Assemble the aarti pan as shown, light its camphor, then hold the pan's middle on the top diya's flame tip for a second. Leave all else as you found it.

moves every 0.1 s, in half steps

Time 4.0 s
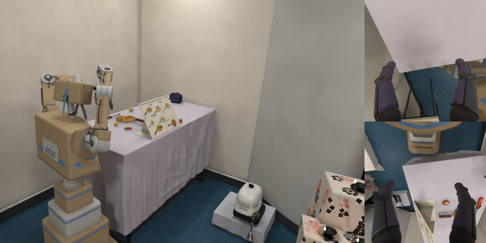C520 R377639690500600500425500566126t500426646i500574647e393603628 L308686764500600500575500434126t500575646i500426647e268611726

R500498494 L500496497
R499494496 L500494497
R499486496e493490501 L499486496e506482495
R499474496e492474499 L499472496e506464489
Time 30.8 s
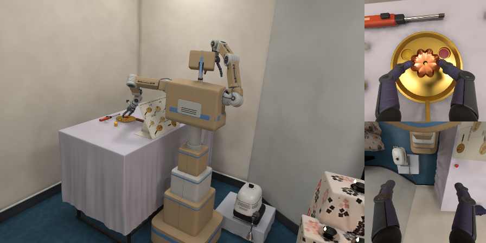C520 R568593799500600500416500554126t500426646i500574647e592558739 L383710849451581532556501583054t500536646i500465646e409615785

hold
L500496497500498500500
hold
L503496497
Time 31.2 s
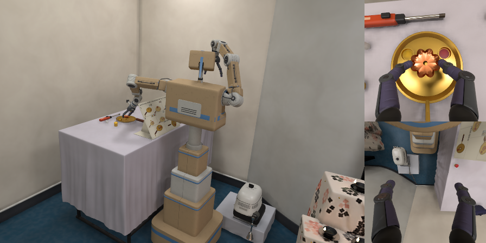C520 R568593799500600500416500554126t500426646i500574647e592558739 L383710849451581532556501583054t500536646i500465646e409615785

L503498497
L503498497
hold
L502498499
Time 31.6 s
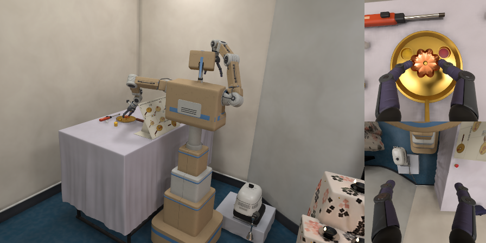C520 R568593799500600500416500554126t500426646i500574647e592558739 L384711849451581532556501583054t500536646i500465646e409615786

L500498497
hold
hold
L500496497503500500500
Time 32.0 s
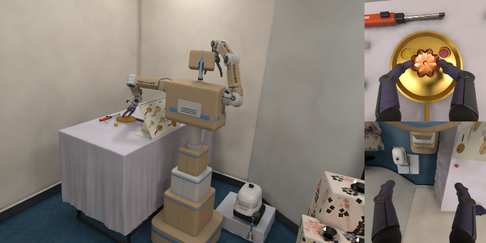C520 R568593799500600500416500554126t500426646i500574647e592558739 L384711849451581532556501583054t500536646i500465646e409615786

L502496499504500502500
hold
L500498497
hold
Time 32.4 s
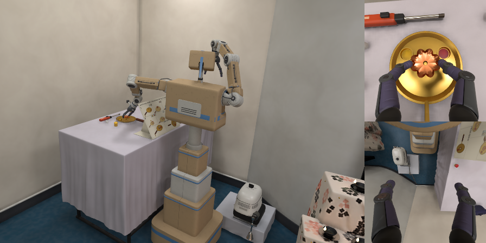C520 R568593799500600500416500554126t500426646i500574647e592558739 L383711849450580533556500583054t500536646i500465646e409615785

hold
hold
hold
hold
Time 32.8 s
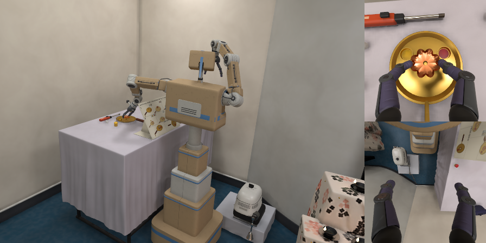C520 R568593799500600500416500554126t500426646i500574647e592558739 L383711849450580533556500583054t500536646i500465646e409615785

L503500497
L503504497
L503504497e498512501
L502506499e500512503
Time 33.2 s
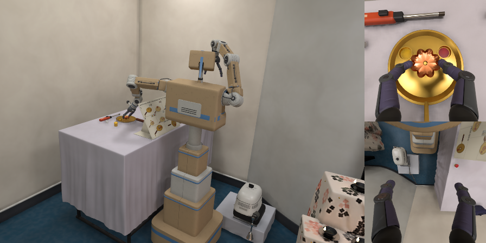C520 R568593799500600500416500554126t500426646i500574647e592558739 L384712849450580533556500583054t500536646i500465646e409616785

L500508497
L502508496
L502508496
L502508499
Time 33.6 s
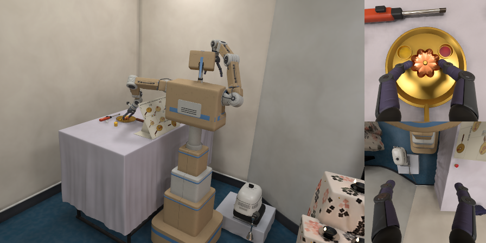C520 R568593799500600500416500554126t500426646i500574647e592558739 L384715849450580533556500583054t500536646i500465646e409617787

L502504499
hold
hold
Lt500495499i500506499
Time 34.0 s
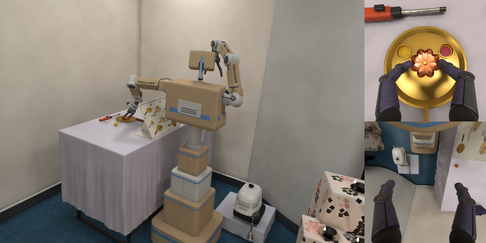C520 R568593799500600500416500554126t500426646i500574647e592558739 L384715849450580533556500583054t500536646i500465646e409617787

Lt500498500i500502500
Lt500501500i500499500
Lt500504500i500497500
Lt500504500i500497500
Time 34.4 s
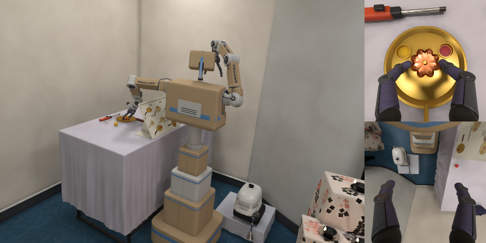C520 R568593799500600500416500554126t500426646i500574647e592558739 L384715849450580533556500583058t500537646i500463646e409617787

Li500497500
Lt500502500
hold
Li500498500
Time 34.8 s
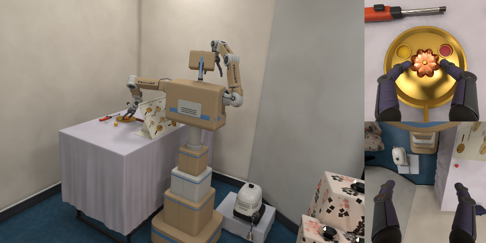C520 R568593799500600500416500554126t500426646i500574647e592558739 L384715849450580533556500583062t500540646i500462646e409617787

Lt500501500i500497500
L500494497
L500480497
L500462497i500500501
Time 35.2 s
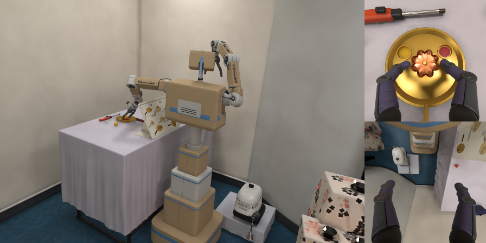C520 R568593799500600500416500554126t500426646i500574647e592558739 L384713849451580533556500583065t500541646i500459646e409617787

L500442497
L500432506e500482479
L498446534501502502500t500496500i500506500
L495470568503506503500i500504500
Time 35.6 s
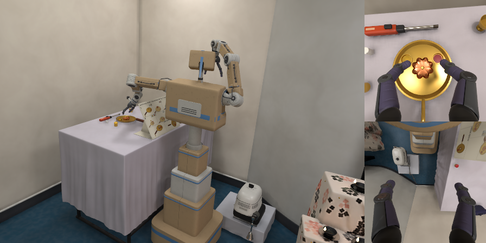C520 R568593798500600500416500554126t500426646i500574647e592557739 L384703852451580534556500583063t500540646i500461647e409613784

L495486595501506504500t500496500i500505500
L494494606502506506500t500499500i500501500
L498496610504508505500i500499500e521526588
L502494612504508505500i500499500e532528586
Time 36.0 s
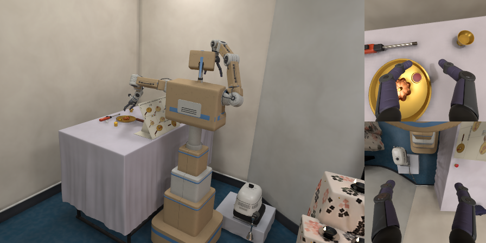C520 R568593799500600500416500554126t500426646i500574647e592557739 L382702877451578538561500579057t500537646i500464647e412617800

L505494610505508506500e538526589
L508494610505508506500
L509496608505508506500
L512496599505508506500
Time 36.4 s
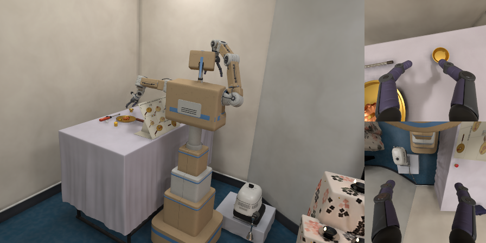C520 R568593799500600500416500554126t500426646i500574647e592557739 L384702901451576543565500576057t500537646i500463647e421622819

L510496576
L508498549503504503500
L504502523
L501506504
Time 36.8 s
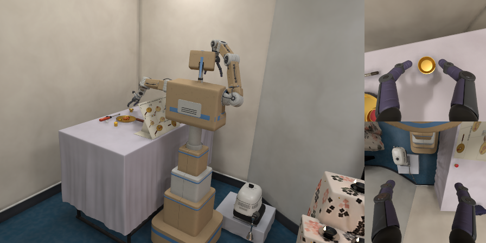C520 R568593799500600500416500554126t500426646i500574647e592557739 L385703911451575545567500574057t500537646i500463647e431626829

L500504497
L502502496
hold
hold
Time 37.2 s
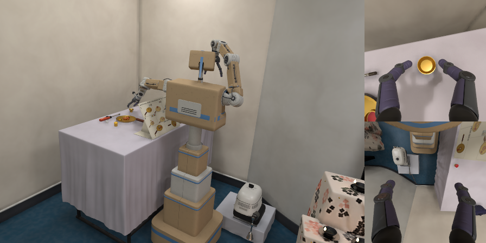C520 R568593799500600500416500554126t500426646i500574647e592557739 L385704911451574545567500574057t500537646i500463647e431627830

hold
hold
hold
hold
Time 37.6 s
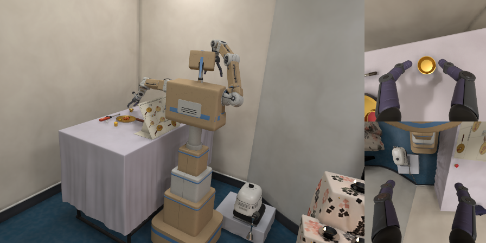C520 R568593799500600500416500554126t500426646i500574647e592557739 L385704911451574545567500574057t500537646i500463647e431627830

L502494493
hold
hold
hold
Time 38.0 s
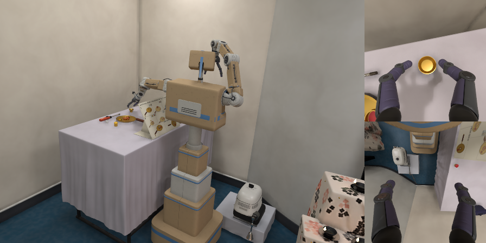C520 R568593799500600500416500554126t500426646i500574647e592557739 L385704910450574545567500574057t500537646i500463647e431627829

L503506497
L503518497
L502526499
L502526499
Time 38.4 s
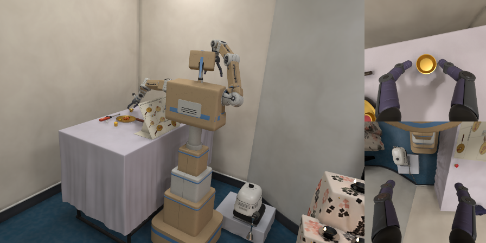C520 R568593799500600500416500554126t500426646i500574647e592557739 L385708911451575545567500574057t500537646i500463647e433629831

L502522496
L503516495
L502506496
hold
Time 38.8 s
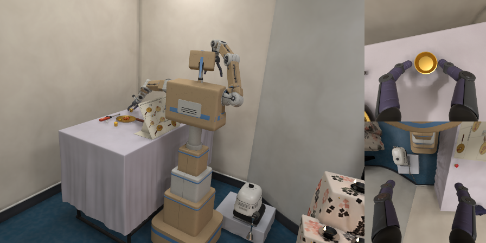C520 R568593799500600500416500554126t500426646i500574647e592557739 L385712911451574545567500574057t500537646i500463647e436633833

hold
Lt500495500i500505500
hold
Lt500495500i500505500
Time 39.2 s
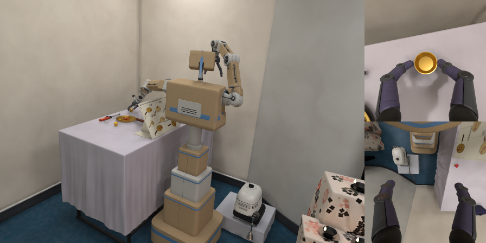C520 R568593799500600500416500554126t500426646i500574647e592557739 L385712911451574545567500574049t500533646i500467647e436633833

Lt500499500i500501500
Lt500495499i500507499
Lt500492498i500511497
hold
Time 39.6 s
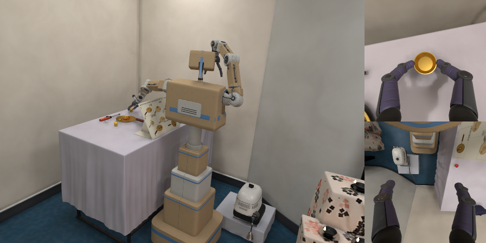C520 R568593799500600500416500554126t500426646i500574647e592557739 L385712911451574545567500574043t500530646i500470646e436633833

Lt500493499i500510498
hold
hold
L503480495
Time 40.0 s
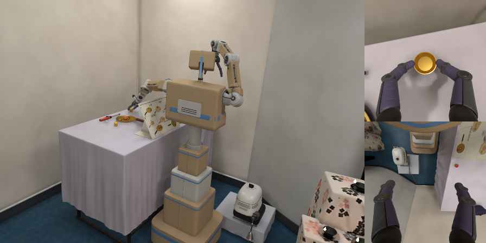C520 R568593799500600500416500554126t500426646i500574647e592557739 L385712911451574545567500574043t500530646i500470646e436633833

L503464495
L502444493
L501432492
L501436480
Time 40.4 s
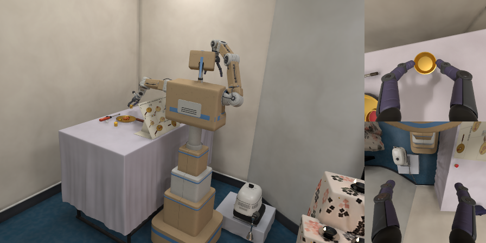C520 R568593799500600500416500554126t500426646i500574647e592557739 L385701911451574545567500574043t500530646i500470646e431626829

L501448462
L500474433
L498496406500502500500
L498508391e446486407
